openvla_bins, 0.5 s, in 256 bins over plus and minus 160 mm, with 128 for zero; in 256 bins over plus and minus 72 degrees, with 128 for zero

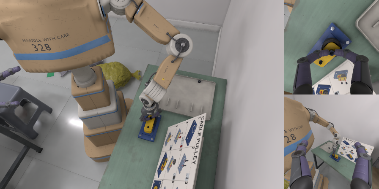R -410 -28 614, 95 -28 17, 32 79 -53, 126, tips 0 -74 146, 0 74 147. L 48 130 1027, 8 53 84, 91 -39 16, 11, tips 0 15 130, 0 -13 131. Base. Camera 993, -8 -53 -84

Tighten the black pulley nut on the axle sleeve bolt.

128 128 128 128 128 128 255 128 128 128 128 128 128 128 128 128 136 183 215 0 128 128 128 128 128 128 128 128 128
